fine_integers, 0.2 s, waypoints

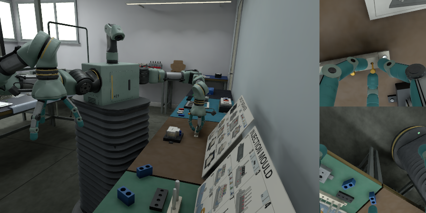R 313 -477 241, 0 0 -100, -49 87 0, 142, tips 0 -82 147, 71 41 147, -71 41 147. L 426 291 38, 0 0 -100, 66 -75 0, 18, tips 0 17 147, 15 -9 146, -14 -8 147. Base. Camera 958 -755 485, -59 76 -26, 78 62 4
31345,-47714,24097,-7924,30392,-18,14210,0,-8184,14667,7071,4081,14674,-7072,4081,14673,42559,29120,3790,29390,11097,-35,1825,0,1734,14674,1493,-892,14649,-1446,-824,14686,0,0,0

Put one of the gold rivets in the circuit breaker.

31356,-47760,24078,-7923,30365,-29,14210,0,-8180,14669,7068,4079,14675,-7068,4079,14675,42593,29143,3838,29331,11267,31,560,0,1020,14679,906,-491,14664,-783,-431,14709,-9,2,-5
